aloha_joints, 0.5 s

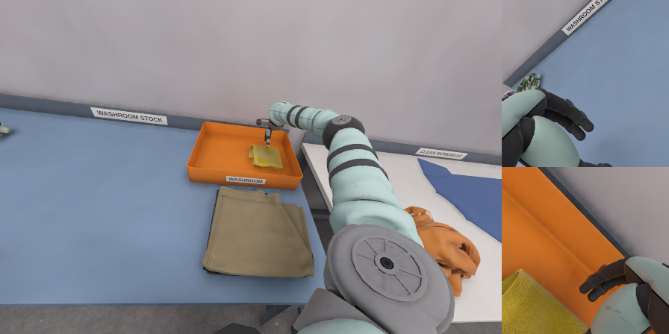R joints 89 82 -100 51 111 -55 54, 592 -637 872, -7 7 -99, 69 -71 -10, 55, tips 12 6 104, 18 73 106, 3 73 105. L joints 84 78 -61 113 93 -76 67, 561 219 962, 0 0 -100, -97 26 0, 37, tips 13 -14 104, 18 -64 105, 3 -64 105. Torso joints 173. Base. Head -43 32. Camera 175 -62 1297, 49 -58 -65, -67 -73 15
[1.470, 1.358, -1.058, 1.973, 1.621, -1.326, 1.168, 0.47, 0.013, -0.014, 0.104, 0.018, -0.064, 0.105, 0.003, -0.064, 0.105, 1.551, 1.425, -1.739, 0.887, 1.946, -0.968, 0.944, 0.68, 0.012, 0.006, 0.104, 0.018, 0.073, 0.106, 0.003, 0.073, 0.105, 0.173, 0.000, 0.000, 0.000, -0.751, 0.551]

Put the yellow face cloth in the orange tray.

[1.468, 1.357, -1.058, 1.973, 1.619, -1.325, 1.168, 0.47, 0.013, -0.014, 0.104, 0.018, -0.064, 0.105, 0.003, -0.065, 0.105, 1.632, 1.436, -1.837, 1.093, 1.714, -0.847, 1.137, 0.37, 0.013, 0.018, 0.104, 0.018, 0.062, 0.105, 0.004, 0.062, 0.105, 0.173, 0.000, 0.000, 0.000, -0.750, 0.551]
